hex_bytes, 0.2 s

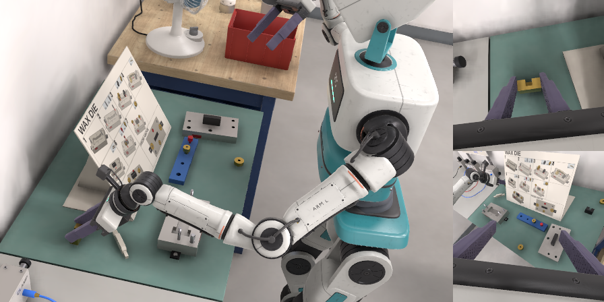R 203 809 1499, -60 65 -47, -31 35 88, 128. L -233 1117 1008, -65 75 14, 20 0 98, 46. Base. Camera 1150, 8 63 77, 99 -13 0

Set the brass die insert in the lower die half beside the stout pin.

8008008008008008000007DD82D6927837F888DB8C800800800
